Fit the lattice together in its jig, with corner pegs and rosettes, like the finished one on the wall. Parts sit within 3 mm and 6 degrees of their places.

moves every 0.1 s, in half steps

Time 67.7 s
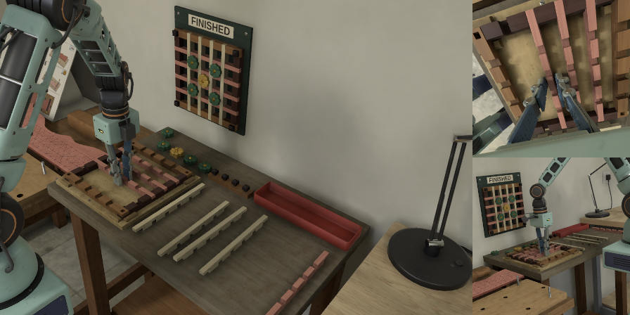C534 R434674486500600499564501577020e430544422

hold
R500490500
R500474500
R511458491500504500500
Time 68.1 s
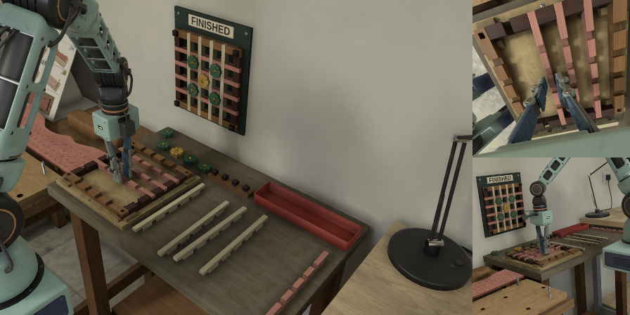C534 R434671485500600500564500577020e429543420

R528450477500512500503
R551458461500522500500
R570480446500530500500
R585496434500536500500
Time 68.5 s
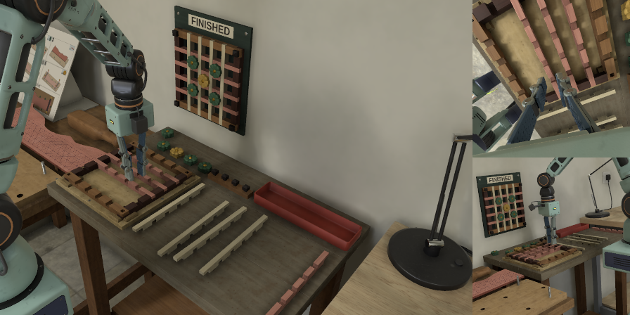C534 R447663476500600500577500564023e427538411

R585500434500536500500
R586500432500536500500
R585500434500536500500
R586502432498536500500
